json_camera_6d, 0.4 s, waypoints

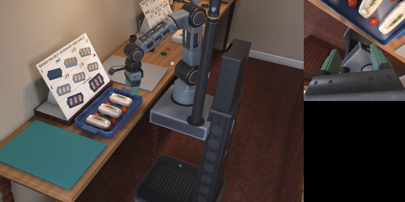R -94 -62 1703, -6 82 56, -35 -55 76, 70. Base. Camera 1993, 6 -82 -56
{"arm": {"position": [-0.094, -0.062, 1.703], "rotation": [-0.936, 0.147, -0.319, -0.346, -0.546, 0.763], "gripper": 0.070}, "base": [0.000, 0.000, 0.000]}

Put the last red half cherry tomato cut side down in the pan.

{"done": true}
